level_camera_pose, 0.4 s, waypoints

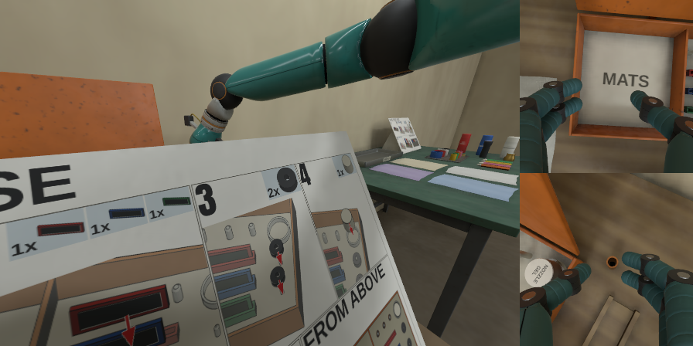R -189 148 471, -50 84 21, 41 2 91, 32, tips 0 -25 146, 12 25 147, -12 24 147. L -521 64 29, -23 91 35, 82 -1 58, 52, tips 0 35 146, 12 -34 147, -12 -34 147. Base. Head -34 18. Camera 285, 0 31 95, 100 0 0
R453537368450584521541502591032t500500500i500500500m500500500 L370516257477591535582499558052t500500500i500500500m500500500 B500500500 E500500

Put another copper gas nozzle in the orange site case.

R450542372450584521540501591032m500499500 Lm500501500
